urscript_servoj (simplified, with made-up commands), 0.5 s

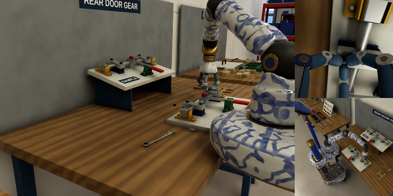R joints 31 56 -34 74 32 60 131, 424 -441 69, 0 0 -100, -94 35 0, 8, tips 0 -11 132, 10 6 132, -10 6 132. Torso joints 578. Base. Camera -4 796 376, 52 -81 -26, -84 -54 0
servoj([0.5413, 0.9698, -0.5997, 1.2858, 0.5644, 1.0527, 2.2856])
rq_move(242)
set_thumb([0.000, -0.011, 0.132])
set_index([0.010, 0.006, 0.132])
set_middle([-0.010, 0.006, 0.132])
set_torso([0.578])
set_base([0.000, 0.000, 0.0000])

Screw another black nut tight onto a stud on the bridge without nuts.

servoj([0.4916, 1.0025, -0.6981, 1.2838, 0.6552, 1.0833, 2.7363])
rq_move(255)
set_thumb([0.000, -0.005, 0.128])
set_index([0.003, 0.000, 0.126])
set_middle([-0.001, 0.001, 0.125])
set_base([0.000, 0.000, 0.0002])
